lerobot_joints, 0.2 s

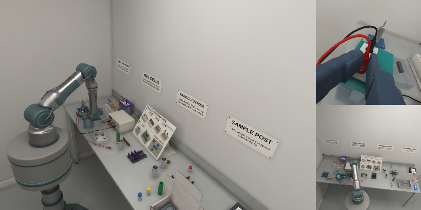R joints -20 55 125 112 70 -4, 407 371 1011, 2 94 -35, 100 0 6, 11. Torso joints 348. Base. Camera -20 -1203 1920, 55 70 -45, 81 -58 8
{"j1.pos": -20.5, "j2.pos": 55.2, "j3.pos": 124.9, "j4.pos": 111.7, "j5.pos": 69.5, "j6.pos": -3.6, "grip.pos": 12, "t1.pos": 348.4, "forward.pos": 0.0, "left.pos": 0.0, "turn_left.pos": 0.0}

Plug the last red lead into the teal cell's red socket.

{"j1.pos": -20.6, "j2.pos": 57.0, "j3.pos": 123.9, "j4.pos": 112.1, "j5.pos": 69.6, "j6.pos": -4.3, "grip.pos": 0, "t1.pos": 348.3, "forward.pos": 0.0, "left.pos": -0.1, "turn_left.pos": 0.0}
